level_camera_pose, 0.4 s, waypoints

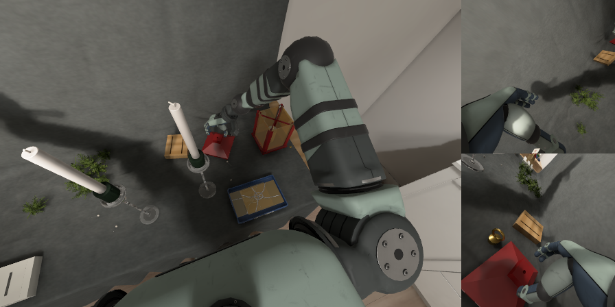R -57 596 456, 1 100 -1, -97 1 26, 58, tips 12 4 104, 20 75 105, 5 75 105, -8 34 55. L -642 166 86, 0 100 0, 15 0 -99, 81, tips 13 10 103, 18 -89 104, 3 -90 105, -11 -90 102. Base. Head -20 59. Camera 686, 0 86 51, 100 0 0
R486649364501600499403501526058t500500500i500500500m500500500r500500500 L339542272500600500515500401081t500500500i500500500m500500500r500500500 B500500500 E500500

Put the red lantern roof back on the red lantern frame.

R486650364501600499403501526058t500502500i500499500m500499500 L340542271500600499516499401081
